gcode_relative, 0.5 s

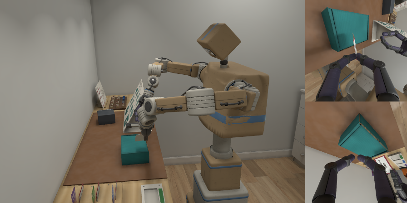R 462 -96 172, 41 37 -83, -67 74 0, 6, tips 0 -11 146, 0 11 147. L 437 104 174, 1 -72 -69, -1 -69 72, 0, tips 0 6 145, 0 -5 145. Base. Camera 489 1210 693, -8 -95 -30, -100 9 -3

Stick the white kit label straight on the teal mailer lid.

T1 G91 G1 X29.6 Y-12.3 Z-26.6 A0.0 B0.0 C0.0 S6.1
T2 G91 G1 X18.1 Y-51.5 Z-9.5 A0.4 B0.2 C1.3 S0.0
